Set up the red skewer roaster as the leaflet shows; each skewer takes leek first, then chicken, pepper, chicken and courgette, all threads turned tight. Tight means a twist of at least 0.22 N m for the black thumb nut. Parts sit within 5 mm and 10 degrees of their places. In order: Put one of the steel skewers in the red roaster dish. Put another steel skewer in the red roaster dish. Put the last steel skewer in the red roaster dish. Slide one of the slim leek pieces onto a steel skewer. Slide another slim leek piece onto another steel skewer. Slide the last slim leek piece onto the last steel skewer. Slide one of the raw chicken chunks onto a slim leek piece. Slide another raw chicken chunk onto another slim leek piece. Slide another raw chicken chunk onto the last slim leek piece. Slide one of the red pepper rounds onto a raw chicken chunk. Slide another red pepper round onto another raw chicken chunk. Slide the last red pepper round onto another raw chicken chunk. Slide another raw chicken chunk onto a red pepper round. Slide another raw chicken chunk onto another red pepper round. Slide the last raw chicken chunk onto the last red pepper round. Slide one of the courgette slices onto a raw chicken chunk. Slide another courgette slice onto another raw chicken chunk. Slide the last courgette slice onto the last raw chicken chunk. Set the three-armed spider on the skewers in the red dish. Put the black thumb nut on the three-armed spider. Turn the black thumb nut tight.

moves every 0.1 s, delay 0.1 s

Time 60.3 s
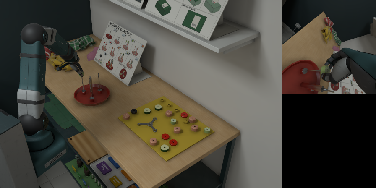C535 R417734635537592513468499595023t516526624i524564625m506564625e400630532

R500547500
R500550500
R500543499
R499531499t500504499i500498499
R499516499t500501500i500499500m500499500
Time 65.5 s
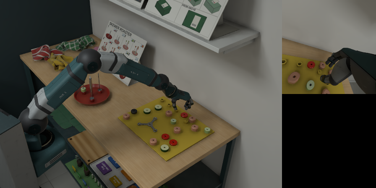C535 R557742564501598519599496513038t515520624i524573625m507574625e455652518

R546507474505512501500
R545508475505512501500
R542513477504511501500
R537519479504509501500
R525524486503506500500
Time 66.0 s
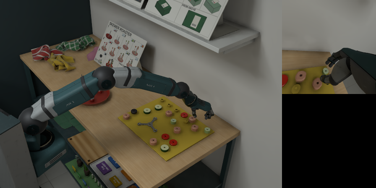C535 R581747552502596527600500492038t515520624i524573625m507574625e469670515

R513524492
R504515498
R501505499500500499500
hold
R500500500
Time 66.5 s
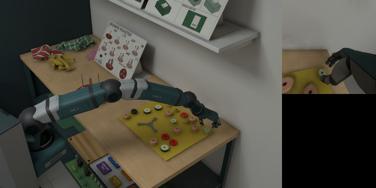C535 R588756548504596529599500486038t515520624i524573625m507574625e474682514

R500502501
R501510503
R502519505
R502524504
R501521502
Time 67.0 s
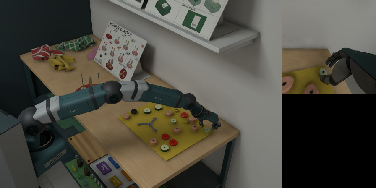C535 R588760549504596529599500486038t515520624i524573625m507573625e475685514

R500512500
hold
hold
R500500500500500500500t500506500i500496500m500495500
hold
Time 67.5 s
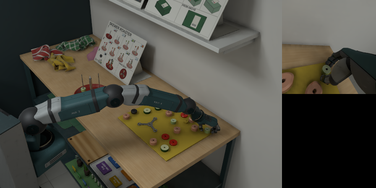C535 R588766549504596529599500487036t515521624i524572625m506572625e476689515

Ri500496500m500495500
Rt500504500i500496500m500495500
Rt500504500i500496500m500495500
Rt500504500i500496500m500494500
Rt500499500i500501500m500495500
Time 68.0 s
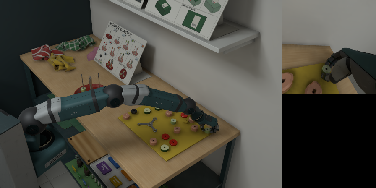C535 R588765549504596529599500487024t515527625i524566625m507566625e476689514

Rt500502500i499499500m500499500
Rt500507498i499497499m500499499
Rt500509498m500499499
Ri500496499m500497499
hold
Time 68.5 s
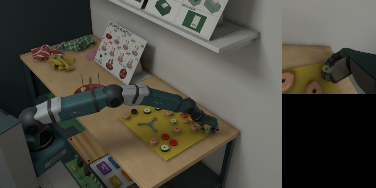C535 R588766549504596529599500487022t515529624i524566625m507565625e476689514

hold
R500492500
R499481501
R495467503t501506499i499497500
R488461506500499500500t501504499i499498500m499498499
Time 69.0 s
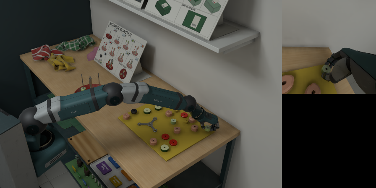C535 R588758550504596529599500487022t515529624i524566625m507565625e474684514

R474464513500497500500t501505499
R460473520500495500500i500497499
R452482525500494500500
R449488527500494501500t501506499i500496499
R449491527500493501500t501507498m500497499
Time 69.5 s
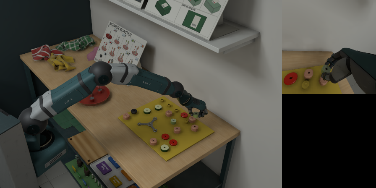C535 R570746558503595530600499494022t515528624i524566625m506564625e465663516

R449491527499493501500
R449490528500493501500
R449490528500493501500t500506499
R449491528500492501500
R448491528500492501500
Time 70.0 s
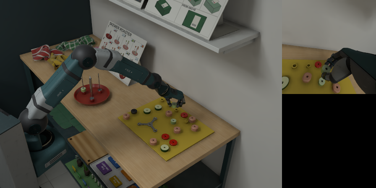C535 R544741572499596530600499506022t515529624i524566625m506564625e449646519

R448491528500491501500
R449490529500491501500
R449490529500491501500
R449490529500490501500
R448490529500490501500
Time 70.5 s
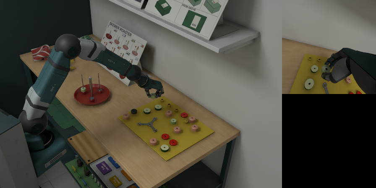C535 R517736585494596529598499521022t515529624i524566625m506564625e435636521

R448491529500490501500
R448491529500489500500
R448490529500489500500
R447490529500489501500
R447490529500489501500
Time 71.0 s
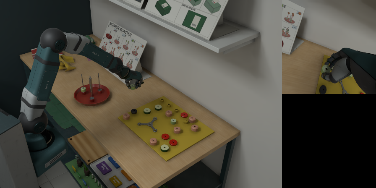C535 R491731599489596527592499540022t515529624i524566625m506564625e422630520

R447491529500488501500
R448490530500488501500
R448491532500488501500
R450492534500488500500
R454494539500488500500
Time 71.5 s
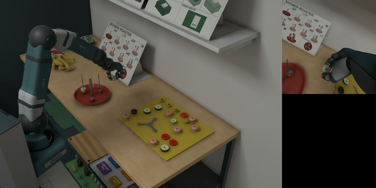C535 R462726615483596523580500560022t515529624i524566625m506564625e411627521

R457496544500489501500
R462501547500490501500
R468504545501491500500i499496499m500498500
R477510533501494500500
R485514520501496500500
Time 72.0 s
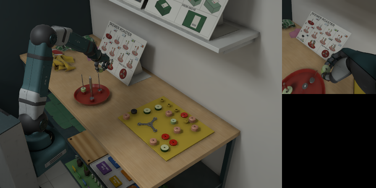C535 R446726634479596520569500572022t515529624i524566625m506564625e410630530

R492511510
Rt501504499i499497499m501499499
hold
hold
R500503499t500505499m500499500
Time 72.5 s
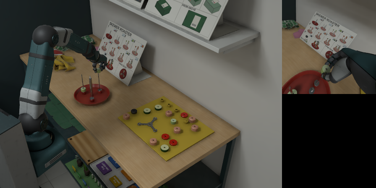C535 R443730638479596520568500574022t516528624i523566625m507564625e410633535

R500506498
R500509499
R500513500
R500525500
R500536500
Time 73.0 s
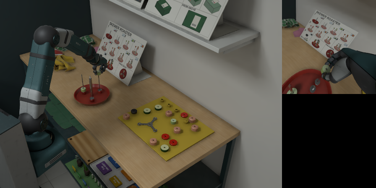C535 R443736638479596520568500574022t515528624i523566625m507565625e411635537

R500546500
R500551500
R500544499
R501531499t500504500i500498500
R501515499t500501500i500499500m500499500
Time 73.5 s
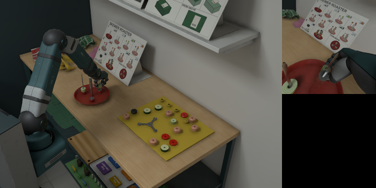C535 R443758638479596520568500574022t515528625i523566625m507565625e415644549

Rt500499500i500501500m500501500
Rt500497500i500503500m500503500
R500500500t500495500i500505500m500506500
Rt500493500i500507500m500508500
Rt500495500i500504500
